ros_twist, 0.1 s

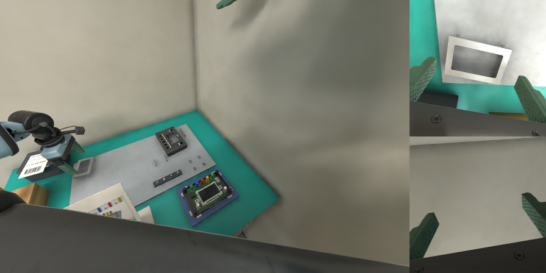R 632 54 1461, 76 56 -33, -17 -33 -93, 110. L 381 589 935, 0 0 -100, -89 -46 0, 103. Base. Camera 127 11 1418, 69 9 -71, 14 -99 0

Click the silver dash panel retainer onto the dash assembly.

right_twist: {linear: {x: 0.000, y: 0.000, z: 0.000}, angular: {x: 0.00, y: 0.00, z: 0.00}}
right_gripper: {position: 0.110}
left_twist: {linear: {x: 0.006, y: 0.009, z: -0.009}, angular: {x: 0.00, y: 0.00, z: 0.00}}
left_gripper: {position: 0.103}
cmd_vel: {linear: {x: 0.000, y: 0.000}, angular: {z: 0.00}}
